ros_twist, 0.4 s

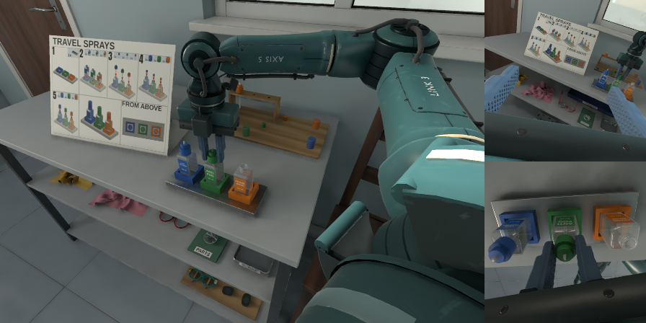R 441 -276 107, 0 0 -100, -83 -55 0, 25. L 342 312 284, 71 -70 -7, -70 -71 3, 110. Base. Head -41 40. Camera 93 -56 430, 58 -50 -64, -66 -75 0

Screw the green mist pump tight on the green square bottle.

right_twist: {linear: {x: 0.000, y: 0.000, z: 0.000}, angular: {x: 0.00, y: 0.00, z: -0.66}}
right_gripper: {position: 0.000}
left_twist: {linear: {x: 0.000, y: 0.000, z: 0.000}, angular: {x: 0.00, y: 0.00, z: 0.00}}
left_gripper: {position: 0.110}
cmd_vel: {linear: {x: 0.000, y: 0.000}, angular: {z: 0.000}}
head: {pan: 0.00, tilt: 0.00}
